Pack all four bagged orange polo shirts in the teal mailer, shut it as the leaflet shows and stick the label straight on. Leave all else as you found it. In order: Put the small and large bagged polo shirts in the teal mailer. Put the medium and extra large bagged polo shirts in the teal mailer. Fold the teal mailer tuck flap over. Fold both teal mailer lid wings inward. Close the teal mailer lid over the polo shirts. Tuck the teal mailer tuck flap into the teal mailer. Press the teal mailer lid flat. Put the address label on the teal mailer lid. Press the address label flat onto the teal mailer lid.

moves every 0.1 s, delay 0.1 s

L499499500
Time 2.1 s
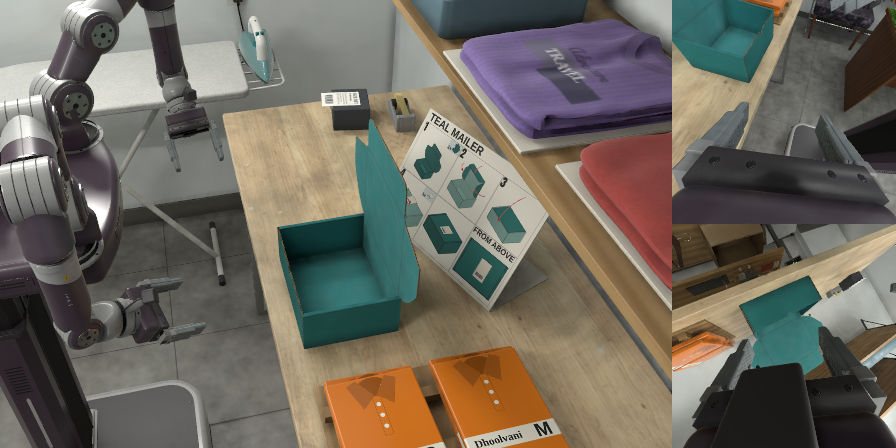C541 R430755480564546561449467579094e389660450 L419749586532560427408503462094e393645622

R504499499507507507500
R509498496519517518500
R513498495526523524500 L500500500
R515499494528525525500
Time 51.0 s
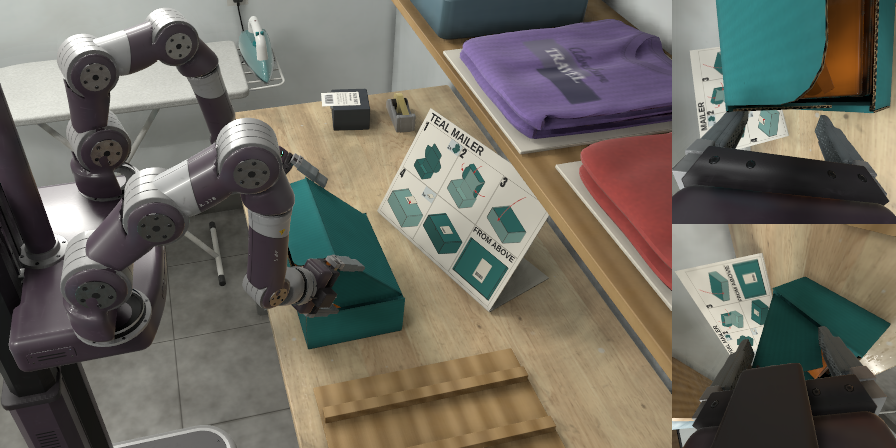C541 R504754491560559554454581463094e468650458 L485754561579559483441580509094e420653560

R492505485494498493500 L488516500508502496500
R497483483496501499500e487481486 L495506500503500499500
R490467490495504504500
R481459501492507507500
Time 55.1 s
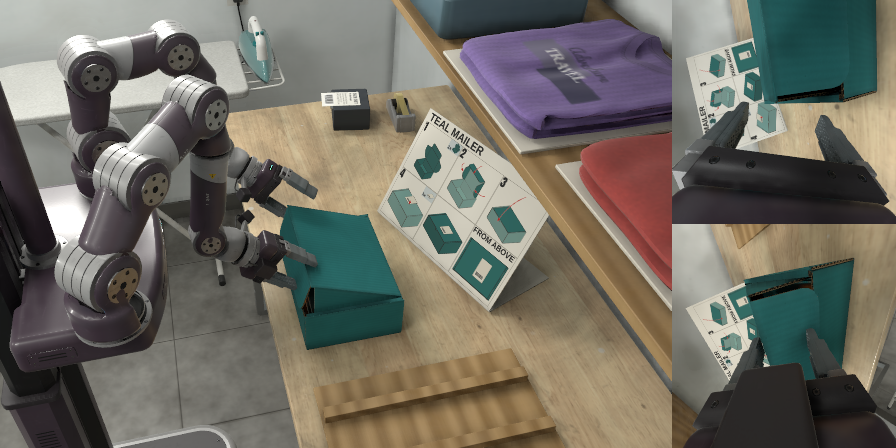C541 R484759507576563519439578485062e442655499 L481760561581558487445581519094e420659560

hold
hold
R501494500500500502493
R502489499499500503500
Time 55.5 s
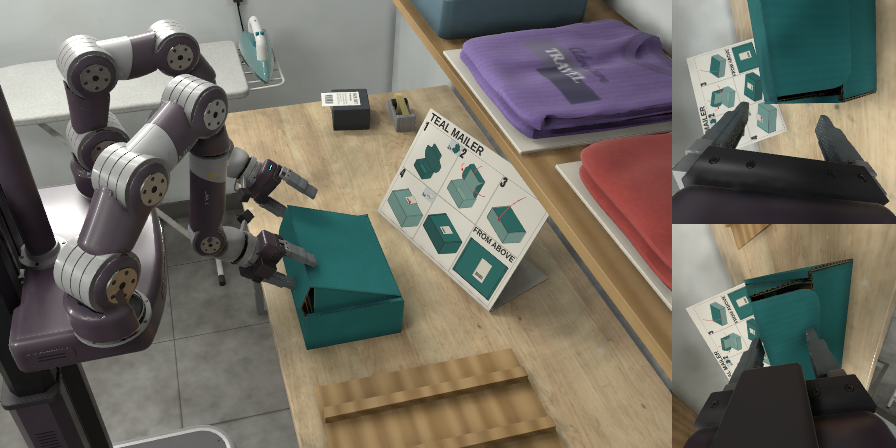C541 R483759507575563519439577485062e442654499 L481760561581558487445581519094e420659560

R501487499499500503500
R502487499499500503500
R506494499499500502500
R510502500
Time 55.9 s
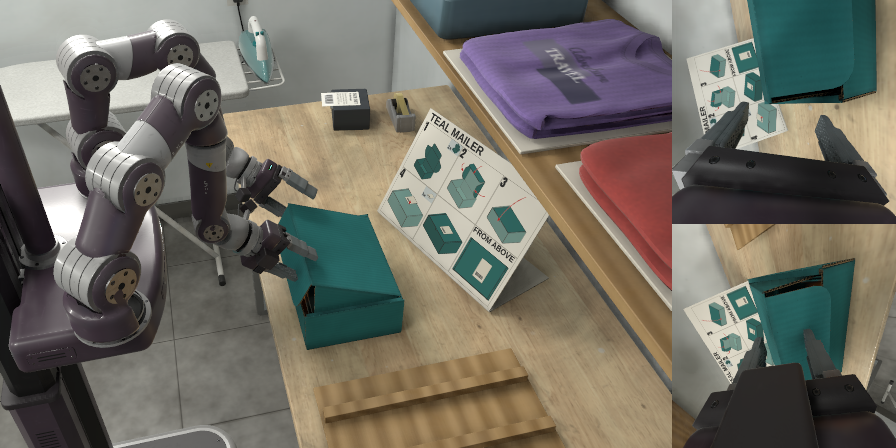C541 R484754507572567518435574483055e440646494 L481760561581558487445581519094e420659560

R513505501500500501500
R513505500
R508503500
R503501499500500500500
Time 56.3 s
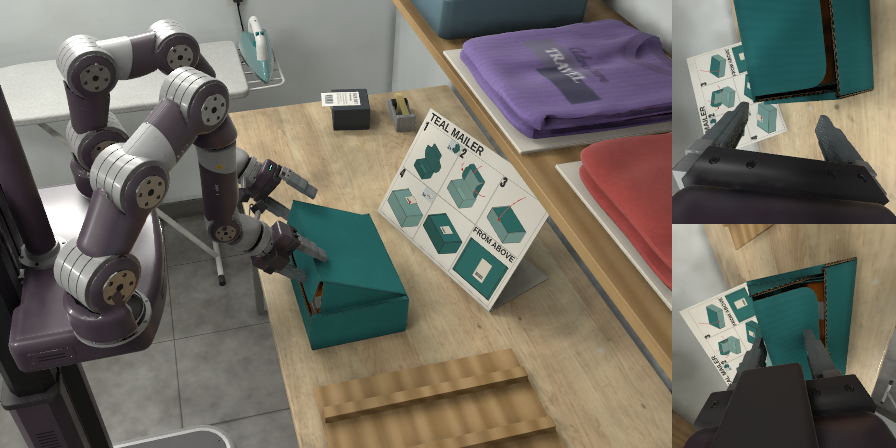C541 R489756508571568518434573483055e444647492 L481760561581558487445581519094e420659560

hold
hold
R501500500501500498493
R501500499501499496500
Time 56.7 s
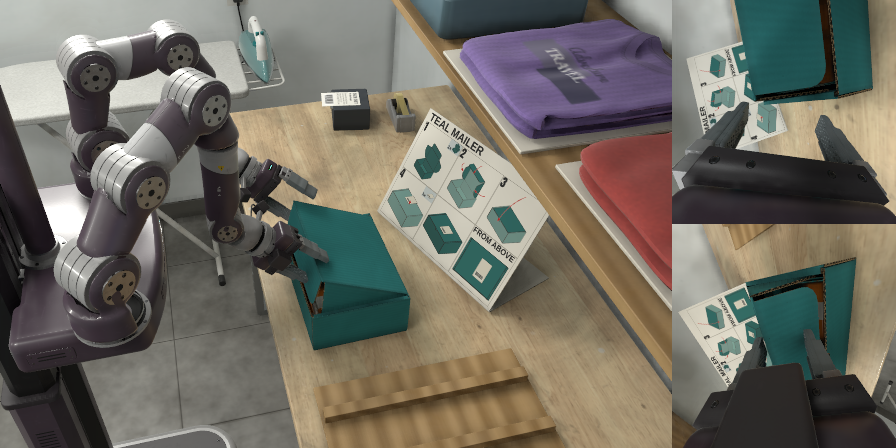C541 R490756508571568518434573483053e444647492 L481760561581558487445581519094e420659560

R502500499501499495500
R502501499501499495500
R503500499501499495500
R503501498502499495500
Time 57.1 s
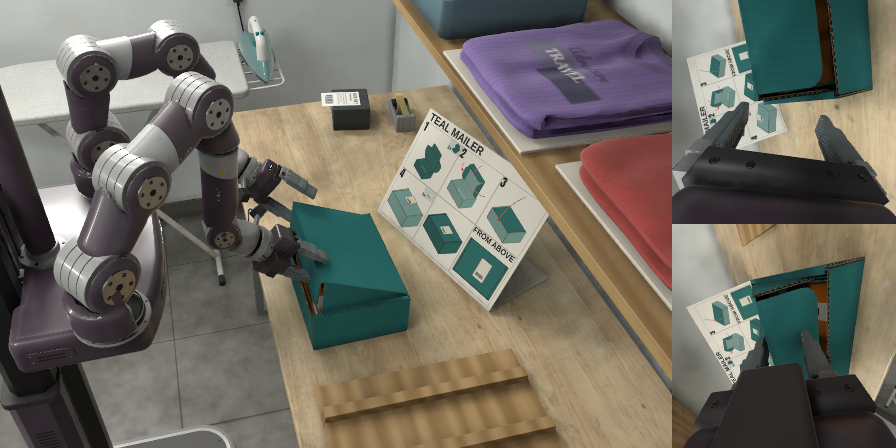C541 R490756508575563521439577483048e445650493 L481760561581558487445581519094e420659560

R501505498502499496500
R498509498501500496500
R497511498501500496500
R497510498501500497500
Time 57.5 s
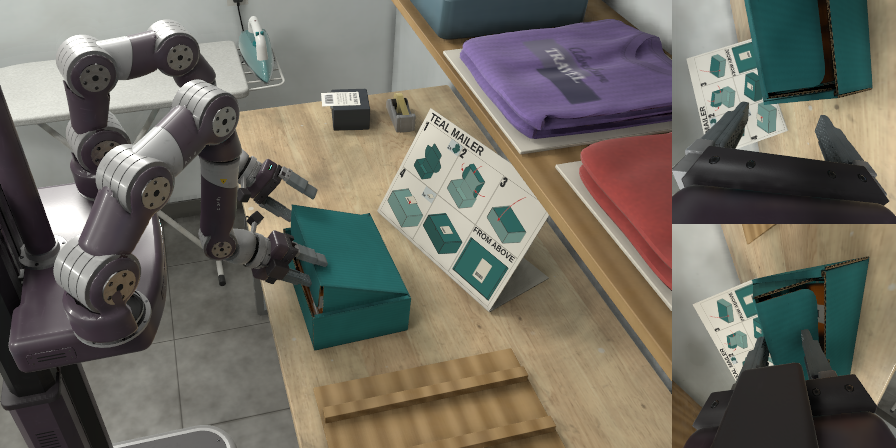C541 R490759507578558523444581484048e446655496 L481760561581558487445581519094e420659560

R498507499
R499502499500500499500
R500500499
hold
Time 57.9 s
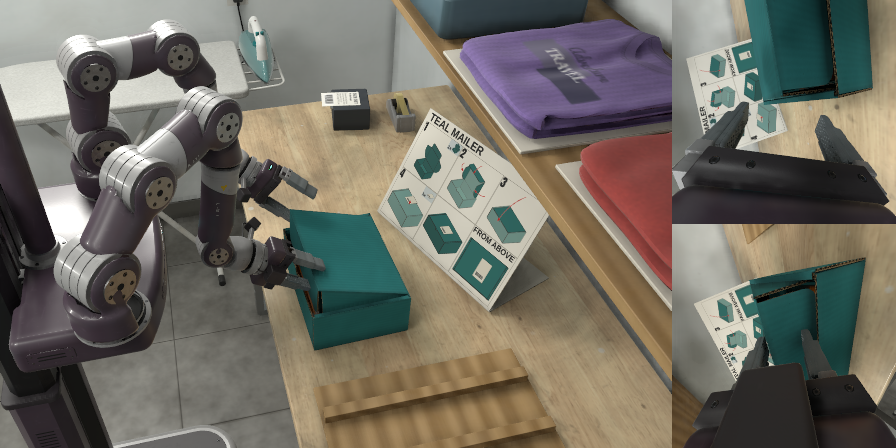C541 R489761507579556523446583484048e447660499 L481760561581558487445581519094e420659560

R499500499500500501507 L499498500
R496501498499500504500 L499495506
R493502497498500507500 L498491512
R491503497497500509500 L497488515500499500500
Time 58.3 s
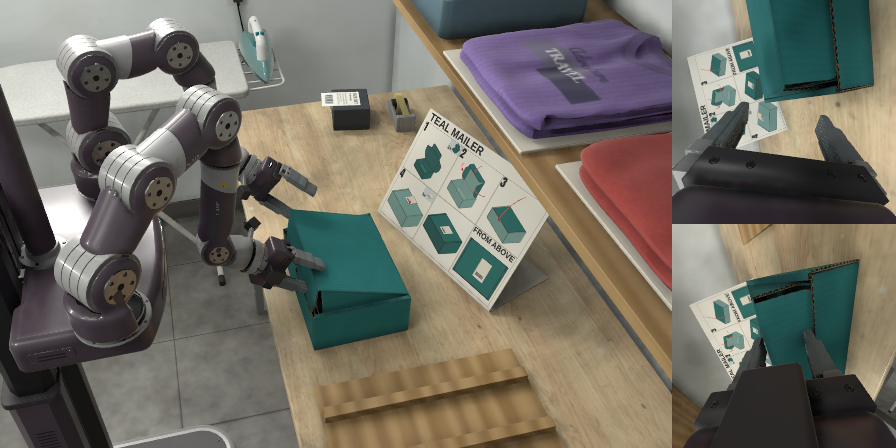C541 R488761507577560522442580484056e447659498 L481759563581558487445581519094e419659561

R489505496497499510500 L497488515
R491511496 L497488515
R494519497500500502500 L498489513500499500500
R496522498 L499494508
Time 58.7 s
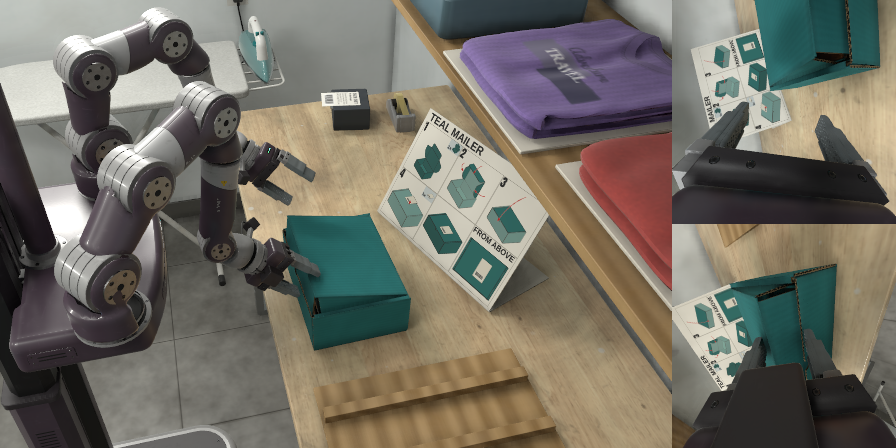C541 R485766506570568521435573481055e447656497 L479754570581558488445581518094e416655564

R497522498
R498519498
R498516498
R498509499
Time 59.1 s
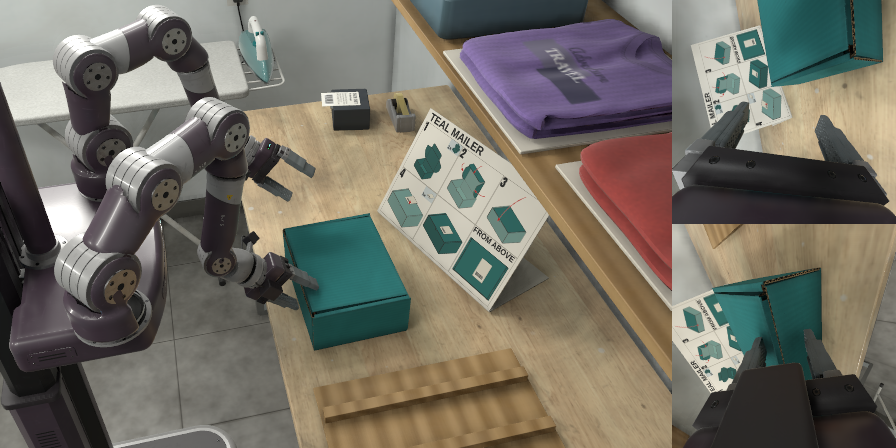C541 R484775505570568521435573481055e449666501 L480753572581558488445581518094e416654565

R498503499 L499498499
hold
hold
hold
hold
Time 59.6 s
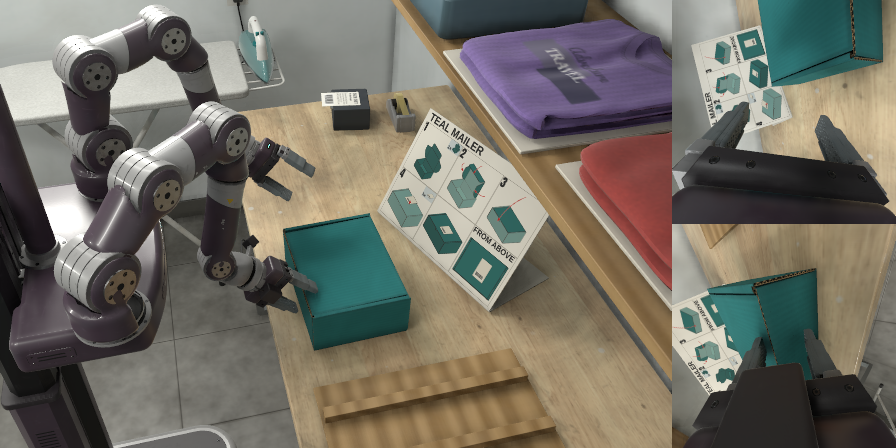C541 R484776505570568521435573481055e449669502 L480753572581558488445581518094e415654565

L499499498
L500499497
hold
hold
hold
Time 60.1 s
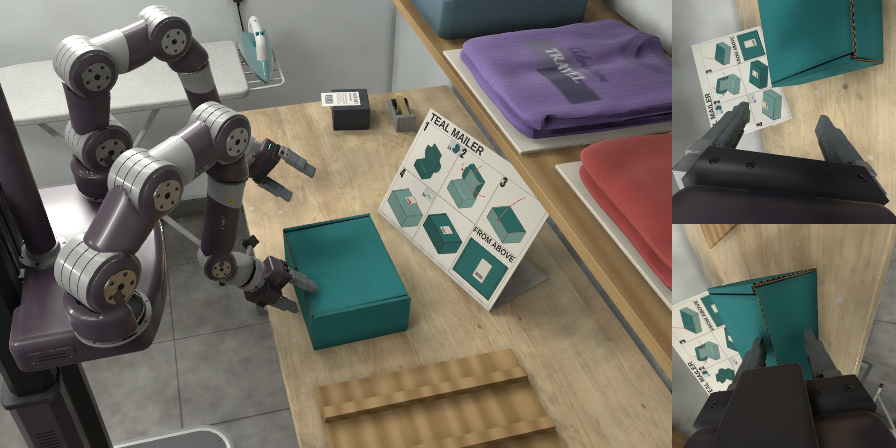C541 R484776505570568521435573481055e449669502 L480753571581558488445581518094e416654565

R498482498 L499504523499497499461
R497463498 L499510547499494499500
R497455497 L498513555499493499500
R498455493500499500500 L499513555499492499500
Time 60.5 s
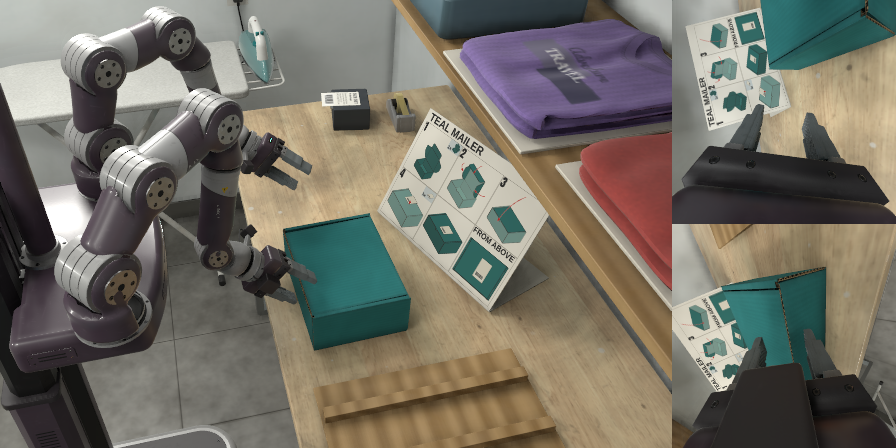C541 R483766505570568521434573481055e447660499 L480756585582557492445582513055e416657571

R505462484500496499500 L499512555499492499500
R514472474500492497500 L499512554499492499500
R522482465500490496500 L500512554499492499500
R526489460500488496500 L500512554499492499500
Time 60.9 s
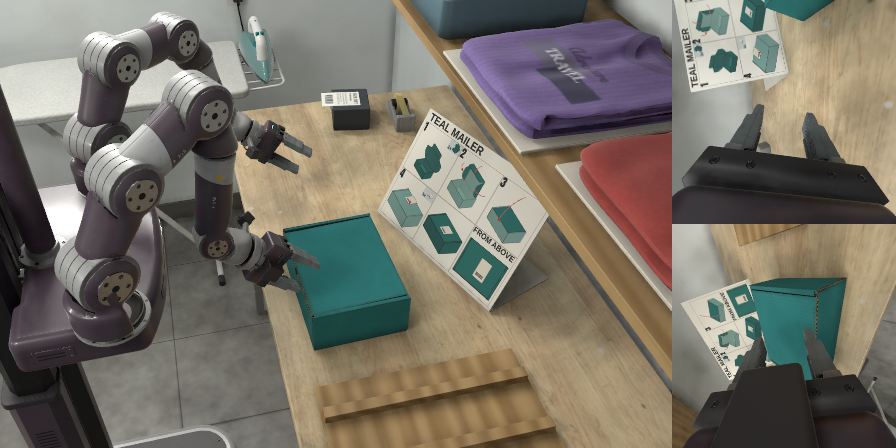C541 R488751495569566529439575474055e450644479 L480763612584555500445584504055e415668588

R526491458500487495500 L499513555500491499500
R526491457500487495500 L498512555500491498500
R526491458501487495500 L498511555499492498500
R525491458501487495500 L498512555499492499500
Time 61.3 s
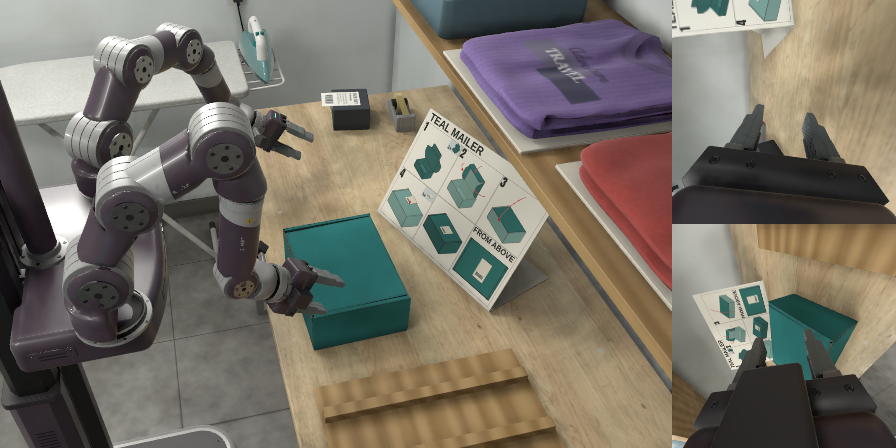C541 R500748479567562541450578464055e459643458 L480769634584553508447585497055e413677596

R526491458500487496500e504500469 L499512555500492499500e496534517
R524492460500488496500 L499511552500492499500
R514496474501492498500 L498506531500494499500
R504499490 L498501510
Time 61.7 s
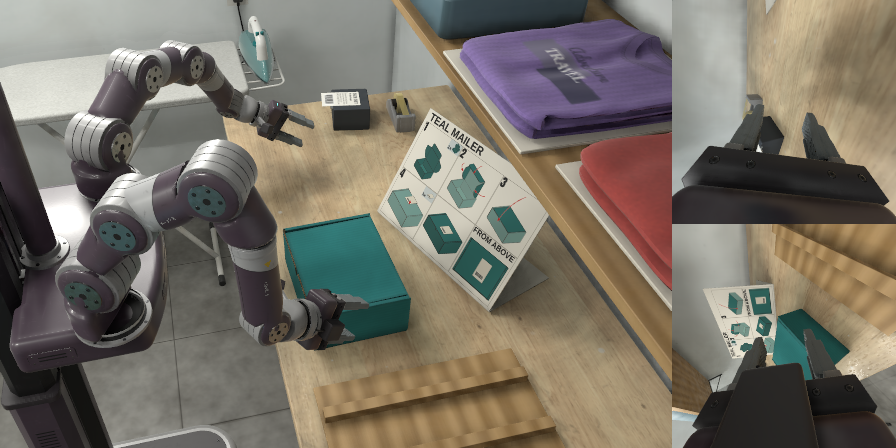C541 R511745462562558553462581456055e461643435 L479774656584552515449585490055e412691605

R499499498 L499499501
hold
hold
hold
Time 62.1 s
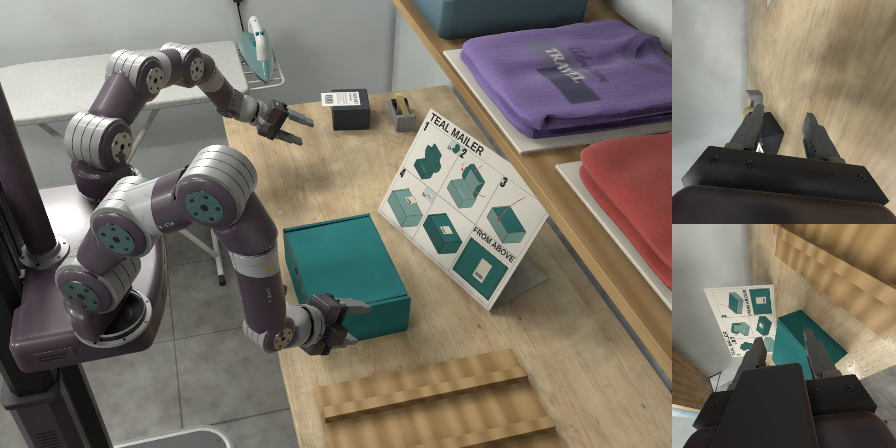C541 R511745461562558554462581456055e461644432 L479774657584552517449586490055e411693605

L500498499
L500498500
R499499499500500499500 L500498500
hold
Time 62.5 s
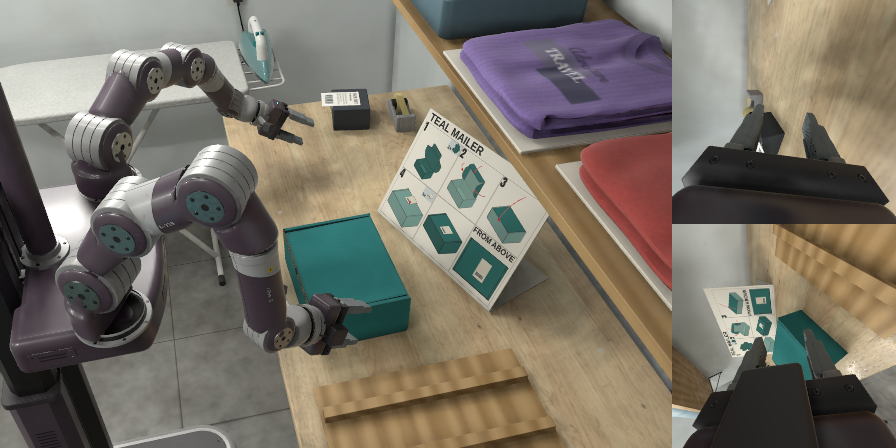C541 R511745461562558553462581456055e461644432 L479774658584552517449586490055e411693605

Re494500503
Re494500503
hold
hold
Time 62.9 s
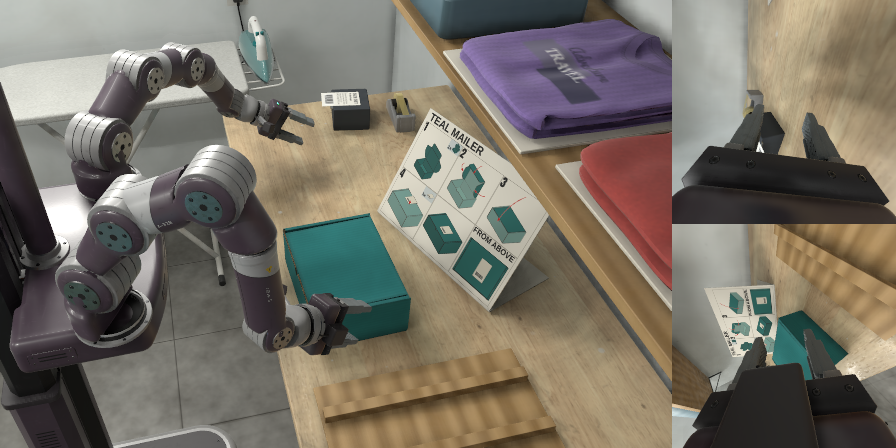C541 R511745461562557553463582456055e460644432 L479774658584552517449586490055e411693605

B500503499
B499511497
B498522494
B496533491
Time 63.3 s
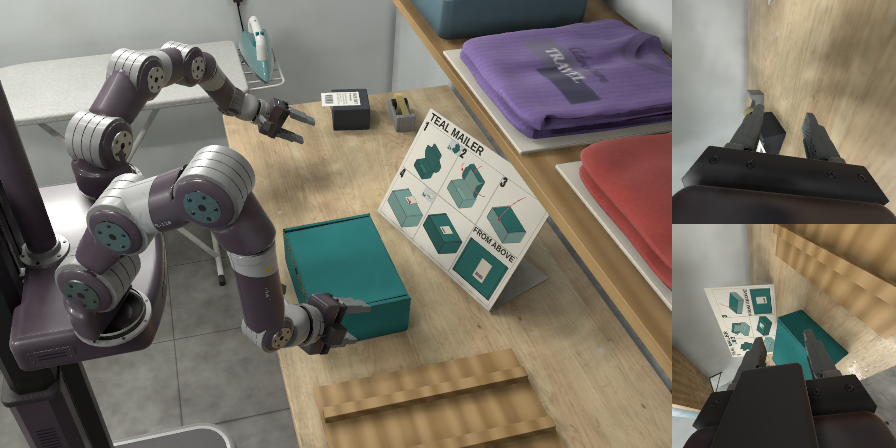C541 R510745463563557553462582456055e458644436 L480774660584552516449586491055e411693610

R497498505499500500500 B495544488
B494552486
B494557485
B494560485
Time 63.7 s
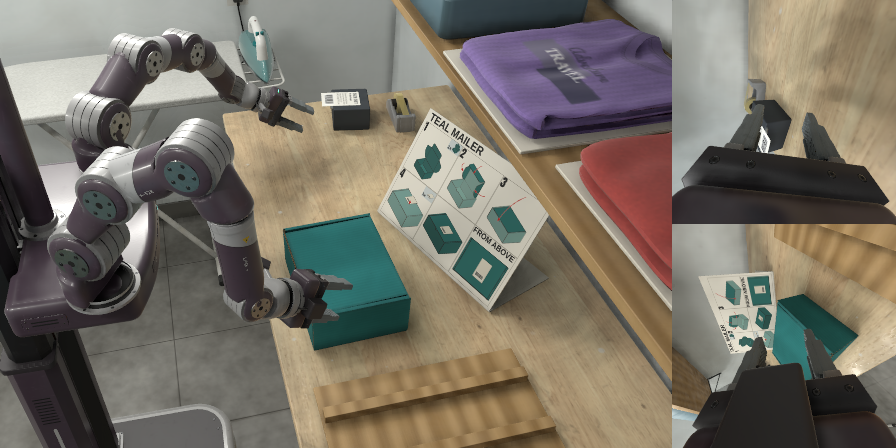C541 R501745478564558550461581457055e451644449 L479774675585552513449586492055e409693623

B494561484
B494559484
B494555485
B495549487
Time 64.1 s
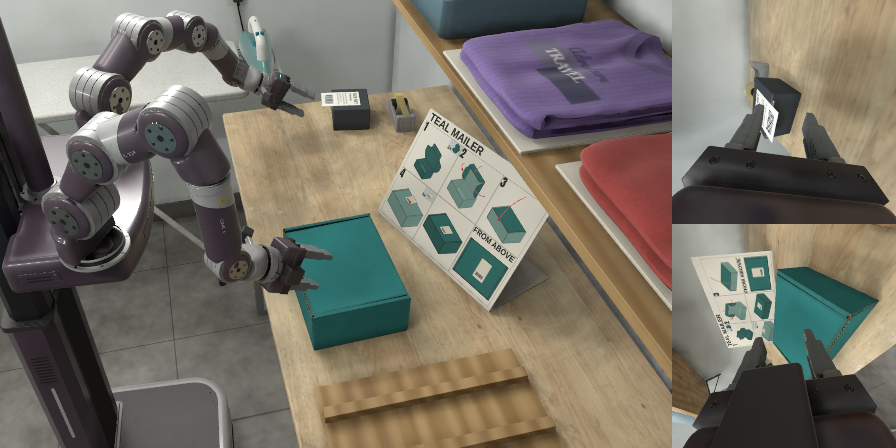C541 R492745497567558547459581459055e440644471 L479775696585552509449586495055e407693647

B496541489
B496531492
B497519495
L499497496 B499508498
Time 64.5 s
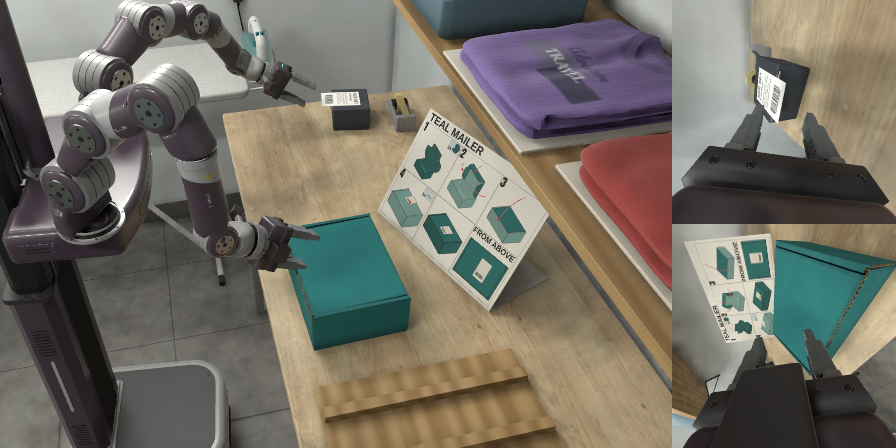C541 R486745510568558545457581460055e433644486 L479775708585552506449586496055e406693663

hold
hold
R499499500
hold
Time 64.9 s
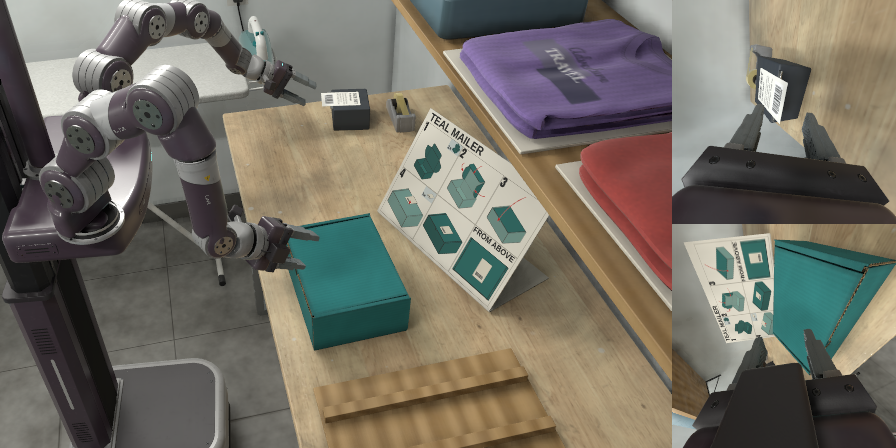C541 R486745509568558545457581461055e432644487 L480774708585552506448586497055e405692665

hold
hold
hold
hold
